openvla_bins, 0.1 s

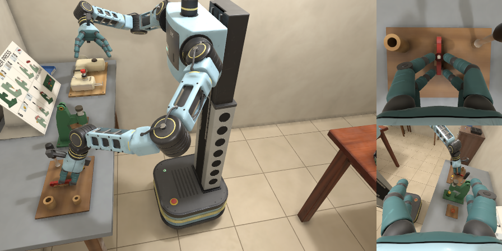R -397 -307 1037, 31 90 -31, -88 15 -45, 112, tips 19 -66 131, 19 66 131, -19 66 131, -19 -66 131. L -438 190 900, -50 71 50, -20 -65 73, 13, tips 18 15 131, 19 -15 131, -19 -15 131, -19 15 131. Base. Camera 1574, 4 -75 -66

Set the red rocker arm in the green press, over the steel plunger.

128 128 128 128 128 128 255 128 128 128 128 128 128 128 128 128 128 128 128 128 128 128 128 128 128 11 128 127 128 128 129 128 128 129 128 128 127 128 128 128 128
